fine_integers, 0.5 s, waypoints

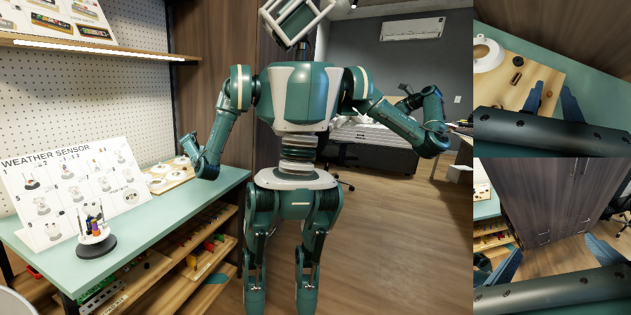R 265 -489 342, 70 48 -53, 66 -72 22, 110. L 424 391 83, 71 -28 -65, -37 -93 0, 32. Base. Camera -868 270 504, 95 -5 -31, -5 -100 1
26468,-48942,34204,-23699,-10927,-14268,11000,42405,39091,8296,26728,-5121,12335,3200,0,0,0

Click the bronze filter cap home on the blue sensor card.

26497,-48936,34200,-23701,-10927,-14263,11000,43322,38388,3263,26769,-5009,12353,3200,0,1,0
